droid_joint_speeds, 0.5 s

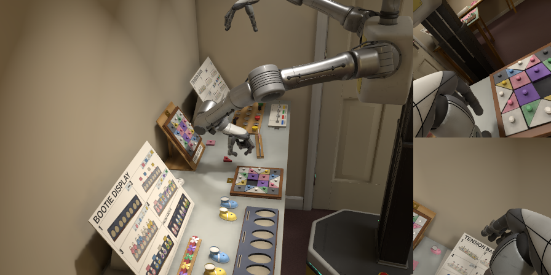R joints 103 43 -55 88 -110 98 -116, 624 -11 519, 5 0 -100, 100 0 5, 104, tips 9 -10 133, 25 112 135, 7 113 135, -11 113 131. L joints 77 50 -113 63 -42 84 31, 557 283 67, -6 -2 -100, 93 35 -6, 14, tips 16 -29 122, 18 -73 124, 7 -47 80, -11 -44 71. Torso joints 769. Camera 195 1583 880, 32 -82 -47, -94 -33 -6

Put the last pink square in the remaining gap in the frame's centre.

[0.00, 0.00, 0.00, 0.00, 0.00, 0.00, 0.00, 0.00, 0.000, 0.000, 0.000, 0.000, 0.000, 0.000, 0.000, 0.000, 0.000, 0.000, 0.000, 0.000, -0.13, -0.14, 0.22, -0.25, 0.51, -0.56, 1.01, 0.86, 0.000, 0.000, 0.000, 0.000, 0.000, 0.000, 0.000, 0.000, 0.000, 0.000, 0.000, 0.000, 0.000]
